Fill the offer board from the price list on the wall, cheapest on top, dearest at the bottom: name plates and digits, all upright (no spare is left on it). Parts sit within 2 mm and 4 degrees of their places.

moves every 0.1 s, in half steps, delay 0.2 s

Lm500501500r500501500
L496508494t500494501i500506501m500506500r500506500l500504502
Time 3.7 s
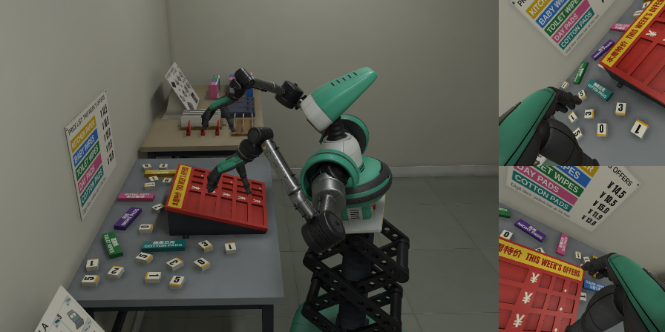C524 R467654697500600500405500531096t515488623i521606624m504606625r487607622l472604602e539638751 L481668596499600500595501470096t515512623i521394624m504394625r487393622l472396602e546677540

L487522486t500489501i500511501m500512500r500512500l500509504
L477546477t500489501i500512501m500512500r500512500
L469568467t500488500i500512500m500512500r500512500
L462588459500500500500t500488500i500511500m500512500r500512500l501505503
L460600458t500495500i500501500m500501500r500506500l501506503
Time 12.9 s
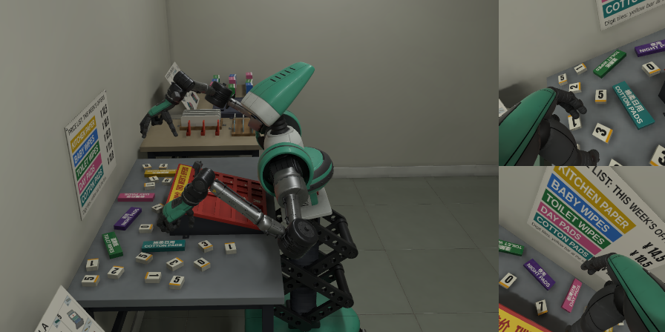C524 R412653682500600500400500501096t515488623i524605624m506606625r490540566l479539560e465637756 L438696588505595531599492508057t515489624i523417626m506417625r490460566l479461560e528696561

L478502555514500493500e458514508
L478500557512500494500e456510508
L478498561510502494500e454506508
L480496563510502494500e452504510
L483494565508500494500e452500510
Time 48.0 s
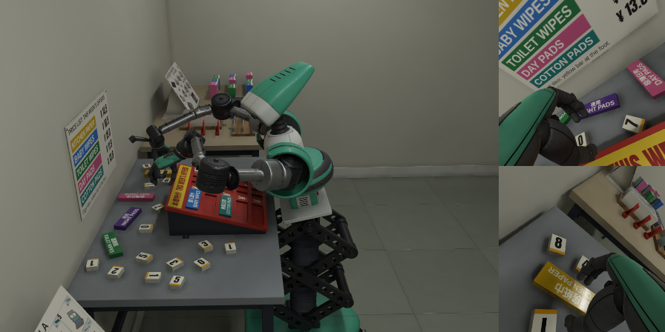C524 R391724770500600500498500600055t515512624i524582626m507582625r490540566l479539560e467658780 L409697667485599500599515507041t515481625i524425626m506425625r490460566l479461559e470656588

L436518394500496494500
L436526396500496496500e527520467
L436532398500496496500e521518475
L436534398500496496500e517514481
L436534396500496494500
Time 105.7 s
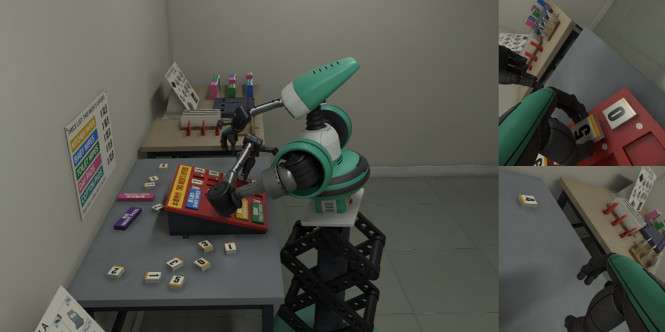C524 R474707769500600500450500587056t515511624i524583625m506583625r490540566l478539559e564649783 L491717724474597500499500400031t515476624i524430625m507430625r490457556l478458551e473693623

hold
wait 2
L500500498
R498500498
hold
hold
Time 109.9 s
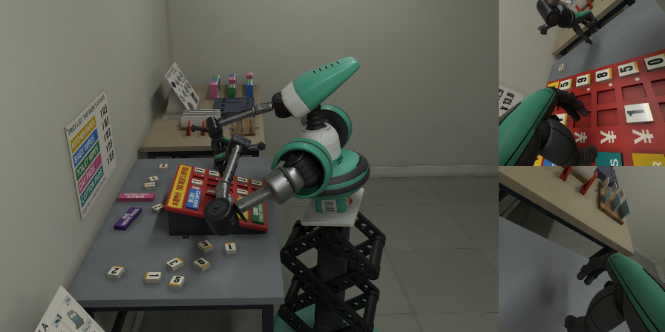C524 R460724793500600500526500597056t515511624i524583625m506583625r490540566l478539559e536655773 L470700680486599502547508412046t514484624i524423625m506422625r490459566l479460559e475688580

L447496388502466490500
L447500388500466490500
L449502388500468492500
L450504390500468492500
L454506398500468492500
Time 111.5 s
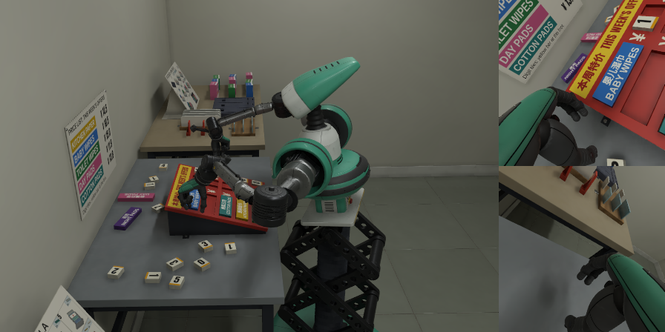C524 R460724793500600500526500597056t515511624i524583625m506583625r490540566l478539559e535655773 L447702628500600500586500448046t514484624i524423625m506422625r490459566l479461559e510655540

B506474541
B508467552
B510462562
B512457569
B512454574
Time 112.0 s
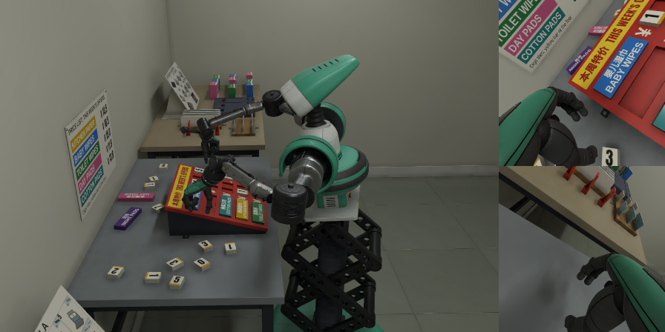C524 R442724789500600500511500599056t515511624i524583625m506583625r490540566l478539559e517655781 L453702623500600501592500461046t514484624i524423625m506422625r490459566l479461559e531655547

B513452578
B513451579
B513452578
B512454574
B512458568
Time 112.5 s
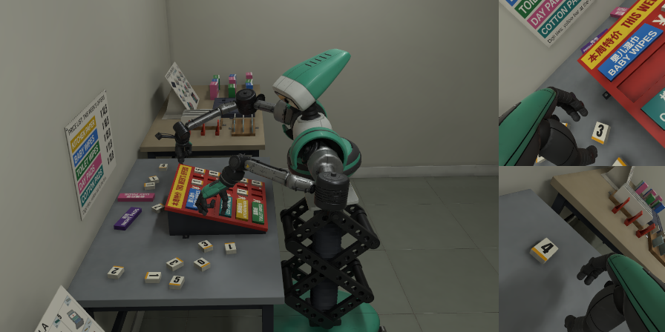C524 R410724774500600500483500599056t515511624i524583625m506583625r490540566l478539559e484655787 L467702618500600500599500488046t514484624i524423625m506422625r490459566l479461559e563655567

B510462561
B508468552
B506474541
B504482529
L502500498500498500500 B502490517
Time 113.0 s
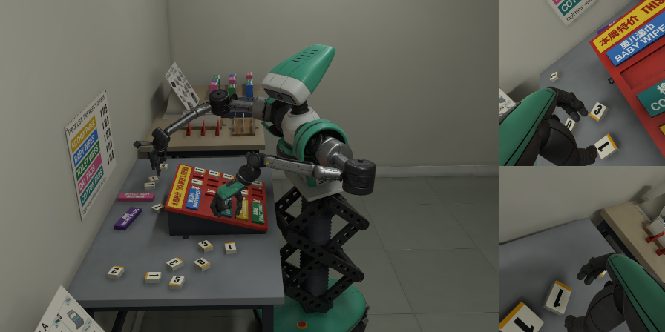C524 R388725756500600500461500592056t515511624i524583625m506583625r490540566l478539559e459655786 L478702617500600500599500511046t514484624i524423625m506422625r490459566l479461559e582655587

hold
L502500496500500500500
L502500498
hold
hold
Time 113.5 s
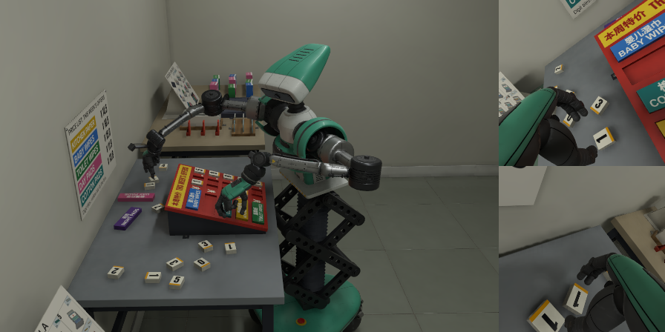C524 R384724752500600500457500590056t515511624i524583625m506583625r490540566l478539559e456655785 L481702617500600500599500516046t514484624i524423625m506422625r490459566l479461559e585655589

hold
hold
hold
R500494498 L500516500
R500492498 L498538500
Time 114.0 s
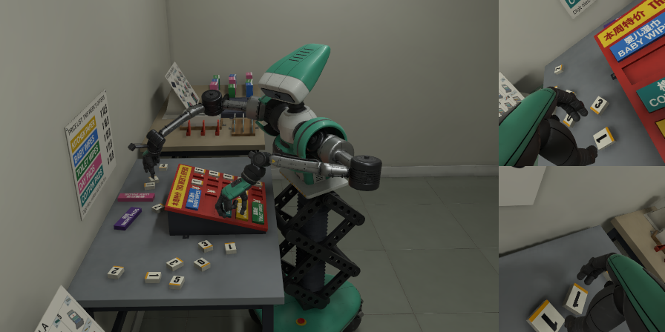C524 R384724752500600500458500591056t515511624i524583625m506583625r490540566l478539559e456655785 L481702617500600500599500516046t514484624i524423625m506422625r490459566l479461559e585655589

R500492498 L498562498
R502498498 L498576496
R502502498 L498576498
R500506498 L500566500
R500504500 L500544500
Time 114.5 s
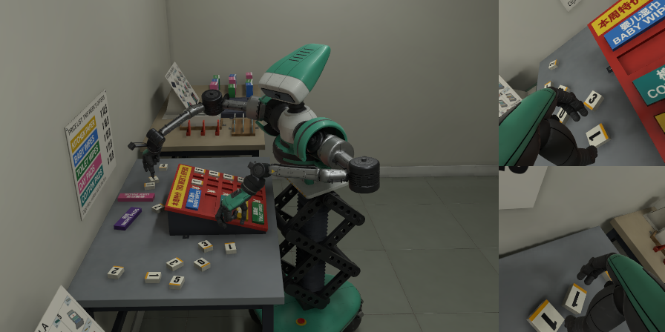C524 R384723752500600500458500591056t515511624i524583625m506583625r490540566l478539559e456655785 L480716616500600500599500516046t514484624i524423625m506422625r490459566l479461559e583658589

L500526500
hold
R500500500
hold
L500500500
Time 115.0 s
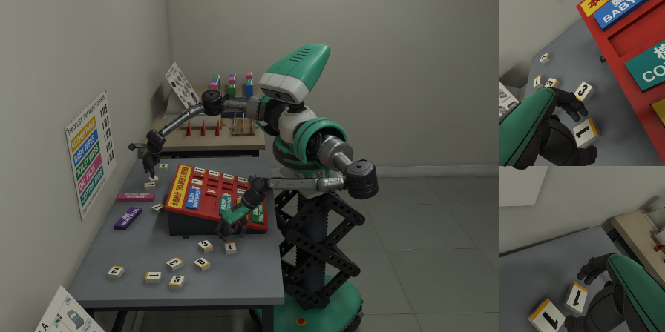C524 R384724751500600500458500591056t515511624i524583625m506583625r490540566l478539559e456655785 L480725616500600500599500516046t514484624i524423625m506422625r490459566l479461559e582661589

L498502498
L491512484
L487520473
L489526476
L496526488t501497500i500503500m500503500
L498522496t501495500i500505500m500505500
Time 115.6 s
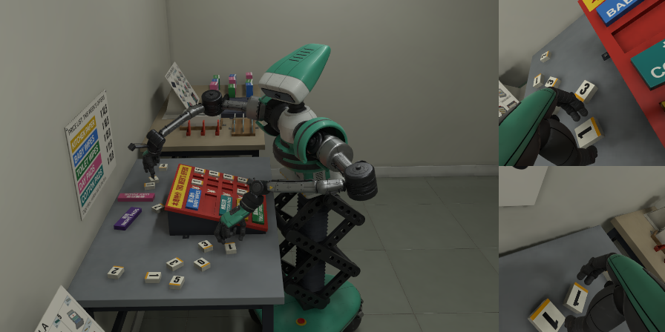C524 R384724751500600500458500591056t515511624i524583625m506583625r490540566l478539559e456655785 L478728612500600500599500516046t514484624i524423625m506422625r490459566l479461559e581663588

L500514498
L500506500t500496500i500505500m500505500
Lt500497500i500505500m500505500
Lt500497500m500505500
Lt499500500i499500500m501500500
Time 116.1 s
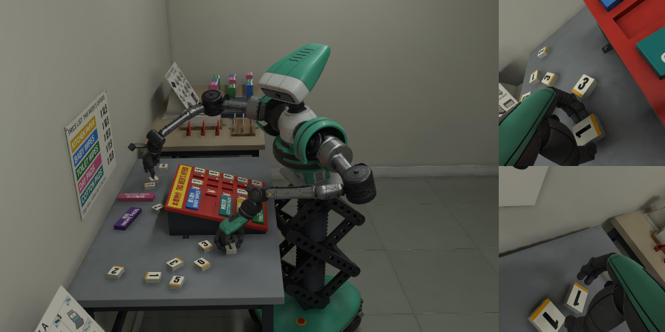C524 R384724751500600500458500591056t515511624i524583625m506583625r490540566l478539559e456655785 L477732611500600500599500516035t515479624i524429625m506428625r490459566l479461559e580665588

Lt500493499i499502499m500502499r500500499l500500499
Lt501485497i499506499m500505498r500500497l500500497
L500492500t502481496i499508498m499508497
L500484500t502483496i499508498r500500497
L500470504500502500500t502483496i499511498m500510497r500500497l501499498
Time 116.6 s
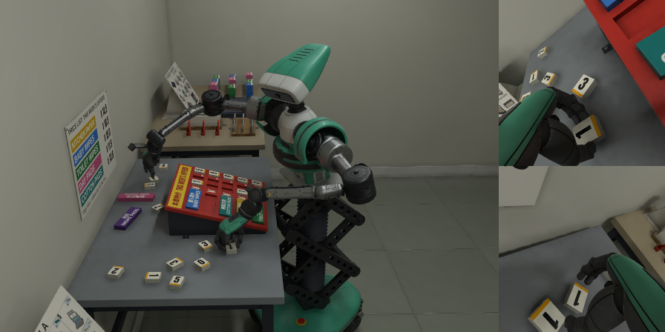C524 R384724751500600500458500591056t515511624i524583625m506583625r490540566l478539559e456655785 L477732612500600500599500516032t515477624i524430625m506430625r490460564l479461558e580664588

L498458510500506502500m500510497l501499498
L495444526500516502500r500500497l501499498
L492434544500526504500t501482496i499509498r500500497l500500498
L489434569500540506500t501483496m499508498l500500498
L483436587498550508500t501485496i499508498r500499497l500500498
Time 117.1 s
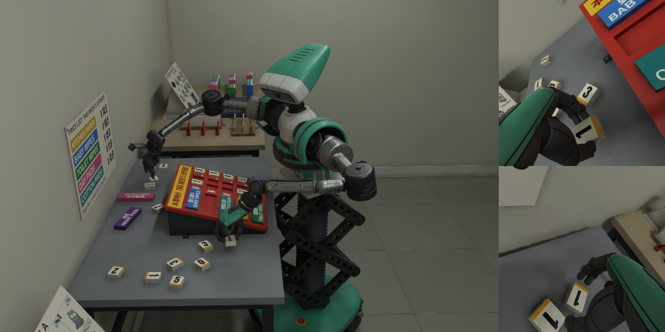C524 R384724751500600500458500591056t515511624i524583625m506583625r490540566l478539559e456655785 L477721615499600500600501508031t515477624i524431626m506431625r490460560l479460554e581662588

L480450599498560508500t501486497i499507498m500507498l500499498
L478464607496564510500t501487497
L479478615496568510500m500506498r499499499
L479486619494570510500l500499499e408572512
L479492619492570512500r499499499
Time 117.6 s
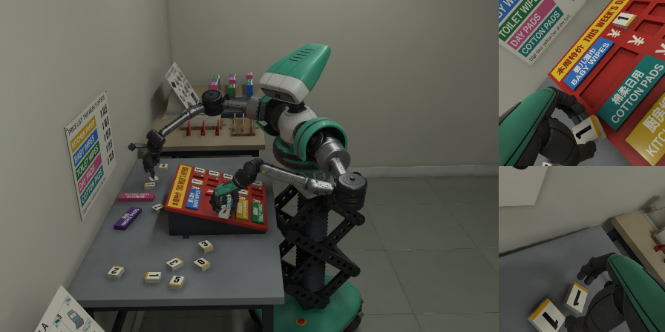C524 R384724751500600500458500591056t515511624i524583625m506583625r490540566l478539559e456655785 L472708640491600499590508458031t515477624i523431625m506431625r491459557l479459552e567677588

L479492619490570512500t501486497r500499499
L479494619490570510500
L479494619488570510500
L479496615488566510500
L480500605488560510500
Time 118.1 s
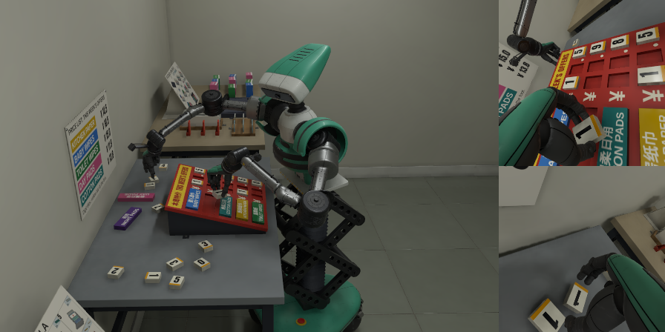C524 R384724751500600500458500591056t515511624i524583625m506583625r490540566l478539559e456655785 L465706672481598500545508411031t515477624i523431625m506431625r490458556l478458551e537691598

L483506583490548508500
L488512559492536506500
L491514532496520504500
L495512514
L498506504500502502500
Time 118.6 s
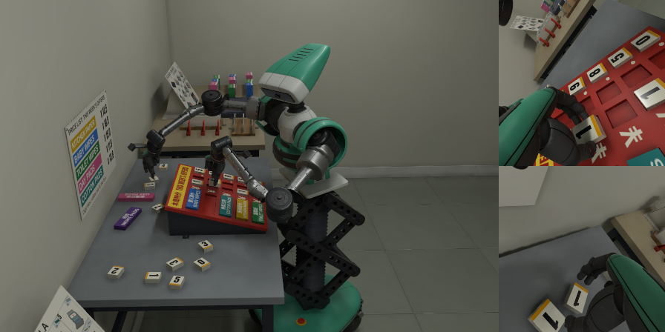C524 R384724752500600500458500591056t515511624i524583625m506583625r490540566l478539559e456655785 L461708695475597500501500400031t515477624i523431625m506431625r490457556l478458551e518693611

hold
hold
L498504500
L496508500500498498500
L494508502
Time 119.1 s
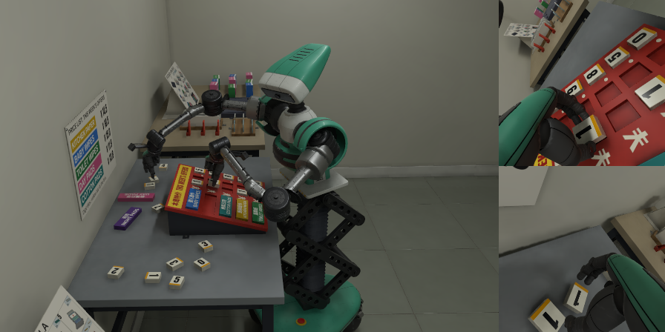C524 R384724751500600500458500591056t515511624i524583625m506583625r490540566l478539559e456655785 L460709696474596500499500400031t515477624i523431625m506431625r490457556l478458551e518693612

L494506504
L494508504
L494508502t500486497i500507499
L496508500
L498508500
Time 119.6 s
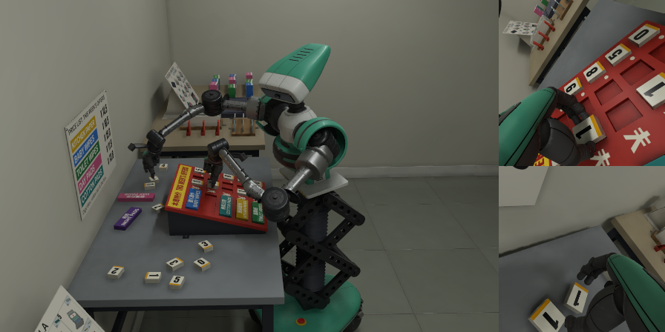C524 R384724751500600500458500591056t515511624i524583625m506583625r490540566l478539559e456655785 L458711696475597500500500400031t515477624i523431625m506431625r490457556l478458551e517694613

L500506500
hold
Lt500488497i499506498
hold
R502500504 Lt500491498i500504499m500504499
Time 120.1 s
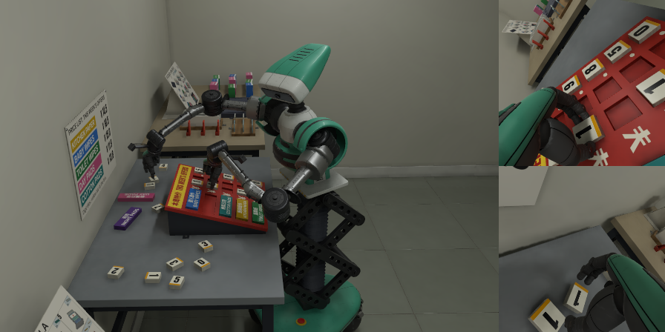C524 R384724751500600500458500591056t515511624i524583625m506583625r490540566l478539559e456655785 L458713696475597500500500400031t515477624i524431626m506431625r490457556l478458551e518694613

R507512520500502500500 Lt500497500i500501500m500501500
R513526533 Lt500501500i500499500m500499500
R511536528 L502498498i500499500m500499500
R505534514t500504500i500497500m500497500 Lt500502500i500498500m500498500
R502526504t500506500i500495500m500495500 L502496498t500502500i500498500m500498500
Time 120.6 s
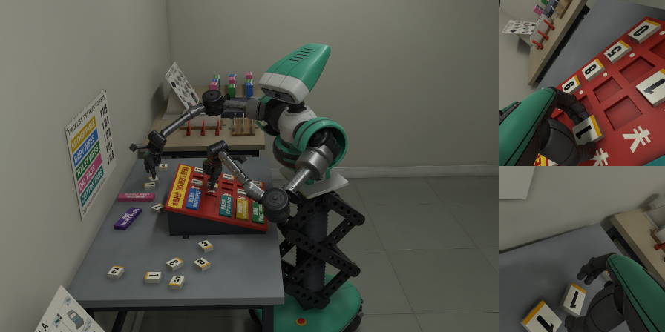C524 R386728756500600500458500591056t515511624i524583625m506583625r490540566l478539559e457657789 L458713696475597500500500400034t514479624i524430625m506429626r490457556l478458551e518694613

R502516500i500495500 L502492498t500504500i500494500m500495500r500501502l500501501
Rt500504500i500495500m500495500 L502486500t500503500i500495500r500503503
Rt500504500i500495500m500495500 L504484502i500497500r500502506l501502505
Ri500495500m500495500 L504482500r500501504l500501504
Ri500499500m500499500 L504480494500496500500t501502500i500498500m500498500r500500503l501502504
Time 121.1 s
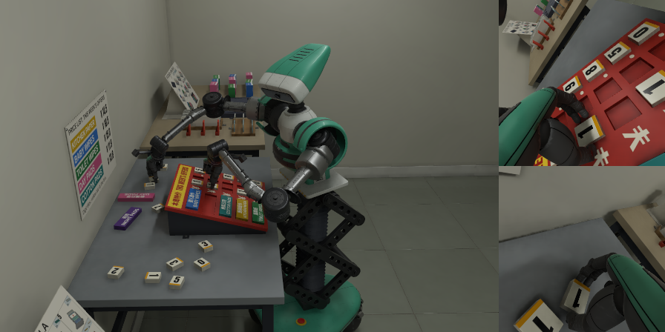C524 R387733757500600500458500591045t515517624i524577625m506577625r490540566l478539559e457658789 L458711696475597500500500400043t514482624i524424626m506424626r490460558l478459552e517693612

Rt501511498i500497499m500497499r500500498l501501498 L501478476504486498500t501507500i500493500m500493500r500499504l501502503
R500498500t502518497i499494499m500494498r500500497 L496476456508472498500i500494500r500500504l501501503
R500492500t502518496i499492498m500492497l501501497 L489480428512454496500
R500482500t501518496i499489498m500490497r500500497 L482486403514438493500r500500502
R504466498500496500500r500500497l500500498 L477492385516426493500l500499501e578486443
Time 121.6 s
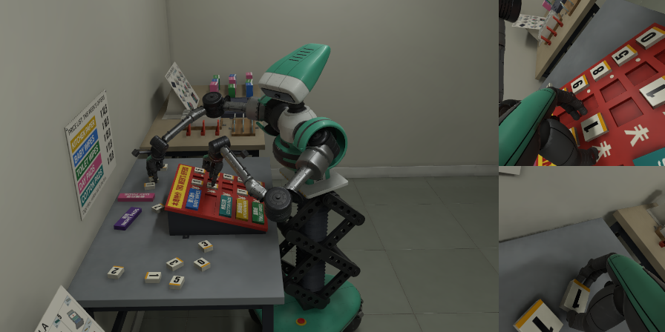C524 R386733757500600500458500591041t515519624i524576625m506576625r490540564l479539557e457658789 L458705689476597500515504401055t515488624i524418626m506418626r490460565l479462558e523692607

R508452496500490502500l500500498e507474516 L473494379516420493500
R516438493500476502500r500500497l500500498 L473494377516420493500
R525430487500458502500 L473494375514420493500
R537428480502440504500m499491498r500500497l500501498 L475496375512418492500
R545426474502426506500 L475498377512418492500
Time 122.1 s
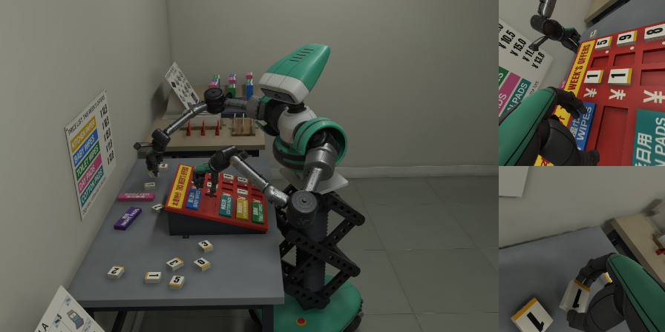C524 R389721756499600500447499585041t515519624i524575625m507575625r491540560l479540554e460652796 L452703658482598501575514435057t515489624i524418626m506417626r490460566l479461559e543688594

R549426472502420504500e553484574 L473502375510418494500
R551428472502418504500r499501499l500501498e555490568 L473508375508418494500e512490496
R551434470504418504500 L473518377506418492500e494502500
R551450470506418504500 L473528379506418492500e482510505
R549466470504418504500r500501499 L471532379506418492500
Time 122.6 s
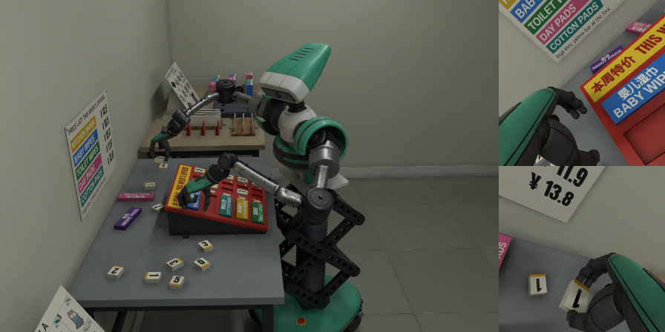C524 R402701747494600501403494523041t515519624i524575625m506575625r490541557l478541551e474649814 L445704622489599501599511513057t515490624i524418626m506417626r490460566l479461559e549686592

R549480472504418504500 L471534379504420492500
R549494472506418504500 L473536381502420492500
R549498472508416504500r500502499 L473536381502420492500
R549502470508416504500 L473540385500422492500
R549504470508418504500 L476540395498428492500
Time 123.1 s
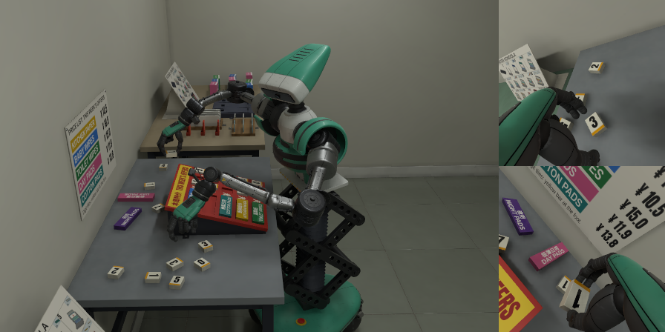C524 R414696740490599501411491456041t515519624i524575625m506575625r490542556l478542551e485654824 L439712592495600501569503572057t515490624i524418626m506417626r490460566l479461559e538688596

R549504470508418504500 L481540419498444494500
R549504470510418502500 L486540445498460496500
R549504470510418502500e482488489 L493532470498478498500
R551506470512418502500e473484483 L496524490498492498500
R551508470512418504500e469480475 L498512498e494500504
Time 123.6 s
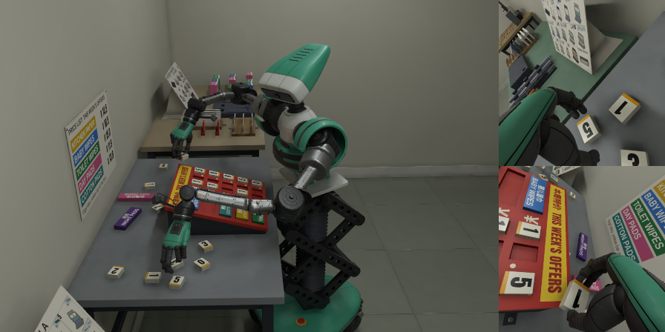C524 R427696732485599501467496406041t515519624i524575625m506575625r490543556l478542551e485655824 L434722570500600501524499597057t515490624i524418626m506417626r490460566l479461559e525688603

R551512468514418503500e461480468 L500506502e500502496
R549512468516418503500e456478462
R551514468516418501500e452478454
R551512468516420501500
R551514470518420503500
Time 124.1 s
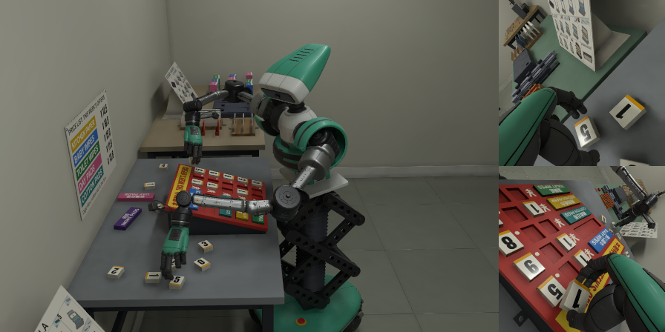C524 R440699724480598500541509409041t515519624i524575625m506575625r490543556l478542551e475650816 L434725569500600500523500597057t515490624i524418626m506417626r490460566l479461559e524688603

R551514470518420505500
R549514470518420505500e455478428 L500500500500498500500
R547516470520424503500e457476422
R543520472518432503500e463484425
R531524481514448501500e472494441
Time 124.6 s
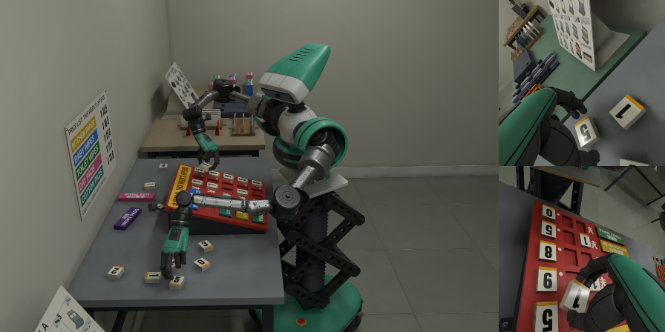C524 R453702716476597500590523463041t515519624i524575625m506575625r490543556l478542551e463644798 L434725569500600500522500598057t515490624i524418626m506417626r490460566l479461559e524688603

R518526487508466502500e482500459
R506522494504482502500
R500518498
R500510500
R500502500500500500500
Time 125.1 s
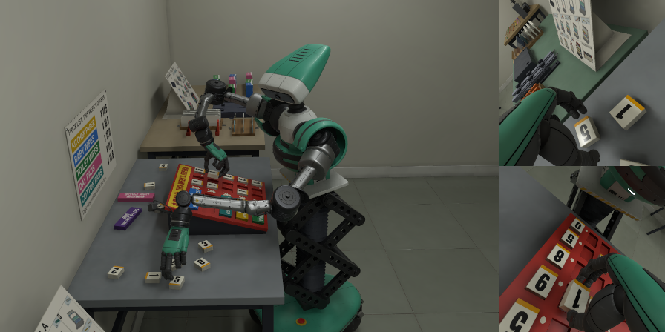C524 R459708712474597500597526499041t515519624i524575625m506575625r490543556l478542551e459644788 L434725569500600500522500598057t515490624i524418626m506417626r490460566l479461559e524688603

hold
hold
R500506498
R500512496500500498500
R500514496
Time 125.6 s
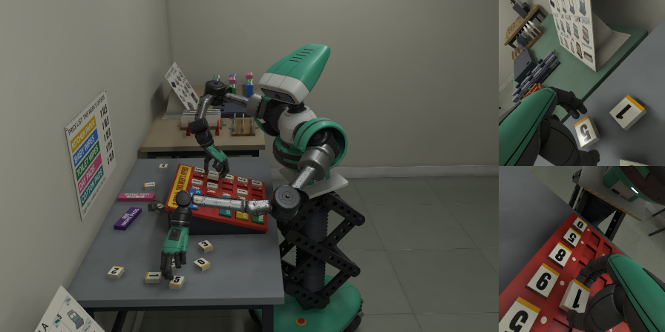C524 R459710711474597500597526499041t515519624i524575625m506575625r490543556l478542551e458644788 L434725569500600500522500598057t515490624i524418626m506417626r490460566l479461559e524688603

R502512496
R502510496
R502508498
R500508500
R498508500
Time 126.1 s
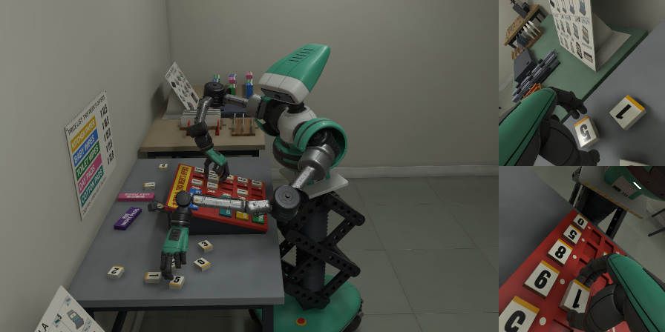C524 R459713710475597500597525499041t515519624i524575625m506575625r490543556l478542551e458646787 L434725569500600500522500598057t515490624i524418626m506417626r490460566l479461559e524688603

hold
hold
hold
Rt500509499i499495500m500496499 L513510485
Rt500499500i500499500m500499500 L523522471500498500500
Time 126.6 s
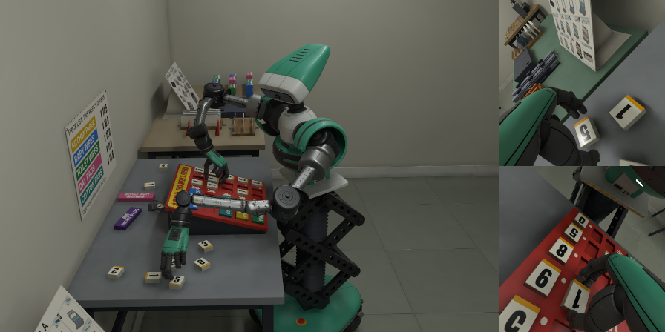C524 R458714710475597500597525499041t515519624i524574625m506575625r490543556l478542551e457647787 L434725569500600500522500598057t515490624i524418626m506417626r490460566l479461559e524688603

R500498500i500501500m500501500 L519530475
Rt500499500i500502500m500502500 L508528488t500497500i500503500m500503500
R500494500t500499500i500503500m500503500 L504522496t500494500i500505500m500505500
R502490502t500498500i500503500m500503500 L500514500i500505500m500506500
R504488502t500497500i500503500m500503500 Lt500495500i500505500m500506500
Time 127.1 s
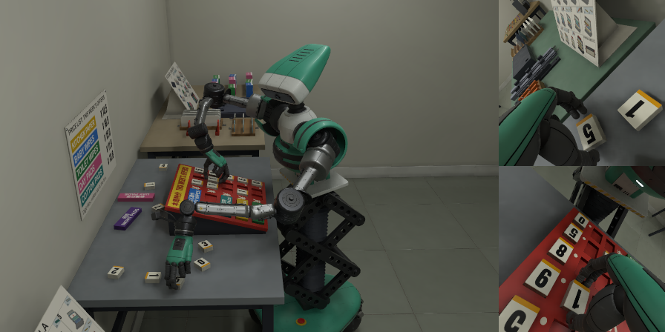C524 R458714710475597500597525499046t515516624i524577625m506577625r490543556l478542551e457646787 L437731564500600500521500598052t515487624i524420626m506419626r490460566l479461559e527690602

R504486500r500499502l501498502 L502502500t500496500i500505500m500506500
R504484500i500502500m500502500r500498506l500498505 L502500500t500496500
R502482504500502500500t500498500i500502500m500502500r500498504l500499504 Lt500497500i500502500m500502499
R495476516498508500500t500497500i500503500m500503500r500497504l499501504 Lt500489498i499504499m500504498r500500498l500500499
R483472529496514498500r500498504l501500504e516490537 Lt501482496i499508498m500507497r500500497l500500497
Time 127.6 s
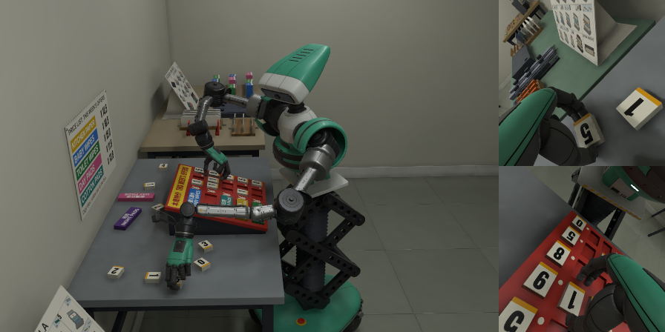C524 R459710711475597500597525499052t515513624i524580625m506581625r490541560l478540555e458645788 L437732564500600500521500598043t515484625i524425626m506425626r490460566l479461559e527690602

R464470549494526496500l501499504e526498559 L500492502t501481496m500508497l501500497
R445472568492536494500e535512575 L500482502t501481496i499510498m500510497r500500497
R433478585492544492500r500500502e543520584 L502470506500504500500t501482497r500500497l501499498
R428482593490548490500r500501501e547522578 L504462512500510500500m499510498l500500498
R424484595490550492500r500501501e547522568 L513458527500524502500r500500497l500500498
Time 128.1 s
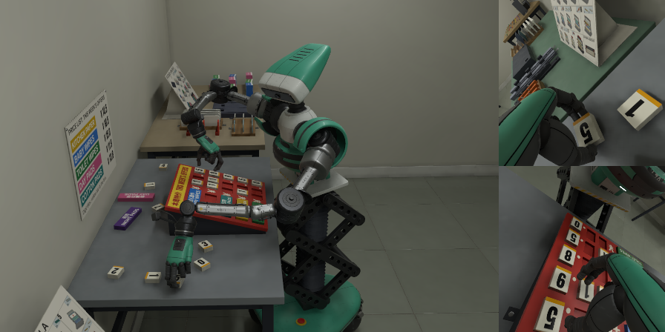C524 R448703725479598500594521472057t515511624i524583625m506583625r490539565l479539559e466647804 L437729565500600500522500598041t515481624i524426625m507426625r490460562l479460556e528689602

R424490595492552492500r500501501e542522556 L524462545500542504500l500500498
R426500593494552492500e536520545 L535468565500560504500t501483497i499509499m500508498r500500497l500499498
R426510591494550492500e531520533 L539470578500572504500t501484497i499508499l500499498
R426520591494550492500e523518523 L541472586500578504500t501485497m500507498r500499498
R428530591496550492500 L544474590500582504500t501486498i500507499l500499499
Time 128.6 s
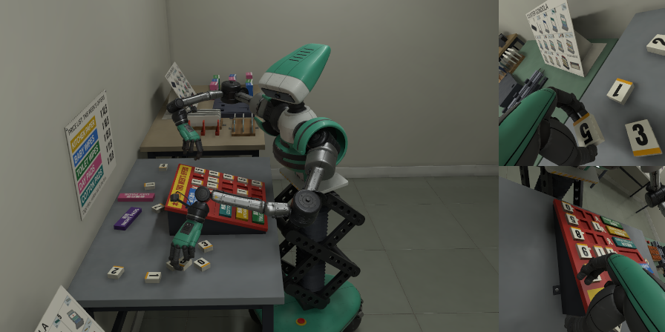C524 R429702750487599500571509431057t515511624i524583625m506583625r490540566l479539559e477653818 L444720578497600499560502580041t515482624i524426625m506426625r490460558l479460552e545688594

R428534591498548494500 L544476592500582504500t501487498l500499499
R427538589498548494500 L544474590498582504500r499499499
R426538589498550494500 L544474588498582504500i499506499m500506499
R427538587498550494500 L542474588498582504500t501487498r499499499
R431540583500546494500e479504483 L542474590498582504500r500499499
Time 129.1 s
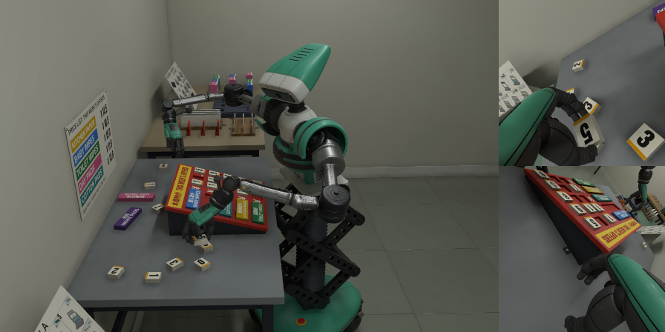C524 R410711775495600500533502406057t515511624i524583625m506583625r490540566l479539559e479657820 L455713602493600499598507518041t515482624i524426625m506426625r490458557l478458551e564679589

R437542575500540494500e473506475 L544476590496582504500
R450540556500532496500e473508475 L542480588496582506500
R465540537502522498500 L542484588494582506500
R481530519502512500500 L542488588494582504500
R492520506 L544496590492582504500t501488498r500499500
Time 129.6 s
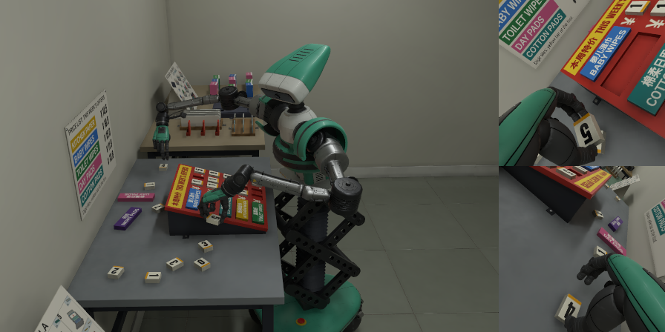C524 R396721793500600500500500400057t515511624i524583625m506583625r490540566l479539559e473659814 L466708626488599499584509446041t515482624i524426625m506426626r490458556l478458551e570674588

R498508500 L544500590492582504500e464528503
R500502498 L544504590492582504500e452534508
L542508590490582504500e438540512
L542508590488580504500
L542510590488580504500
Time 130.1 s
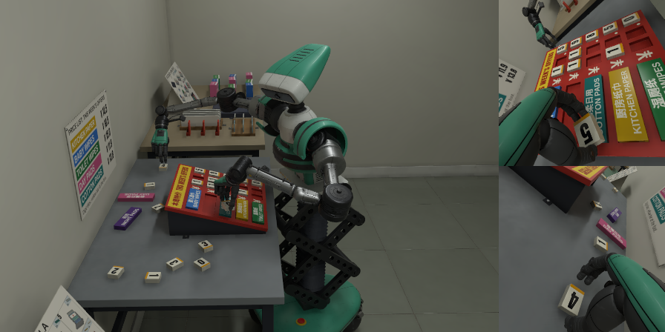C524 R395724793500600500499500400057t515511624i524583625m506583625r490540566l479539559e472660814 L477709649484599500524504403041t515482624i524426625m506426626r490457556l478458551e560682589

L542510590488580502500
L544510590486580503500
L544508590486580505500
R500500500 L544508590486580505500
L542510588484578505500
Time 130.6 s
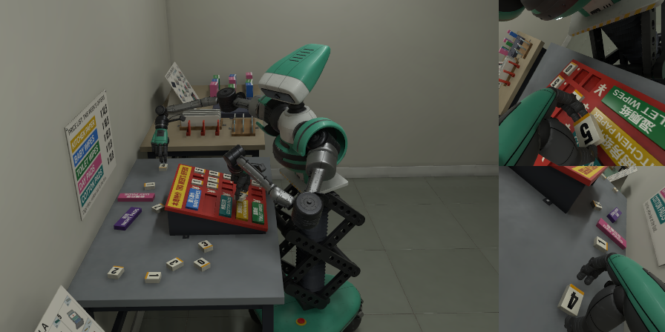C524 R395724793500600500499500400057t515511624i524583625m506583625r490540566l479539559e472660814 L488712673480598500453490412041t515482624i524426625m506426626r490457556l478458551e537692599

L542510588484578505500e397486568
L544510588482578505500e395458568
L541512584482574505500e397438574
L539514578484568503500e409442582
L528518561488554502500e435454573
